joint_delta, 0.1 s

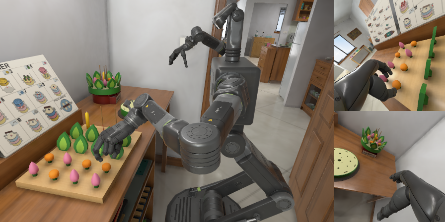R joints 79 109 -37 136 93 -89 52, 282 -412 273, 1 0 -100, 93 -37 0, 96, tips 15 -12 123, 21 106 124, 4 106 125, -13 107 122, -28 104 102. L joints 72 71 -75 128 30 -98 98, 450 380 89, 17 17 -97, -69 -69 -24, 38, tips 15 -20 124, 23 -74 125, 6 -73 125, -10 -40 66, -22 -39 60. Torso joints 249. Base. Camera 186 954 536, 10 -91 -40, -99 -13 5

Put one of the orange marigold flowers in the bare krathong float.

L471498485485470525515501t500501500i500500500m500500500r500500500l501500500 B500500500
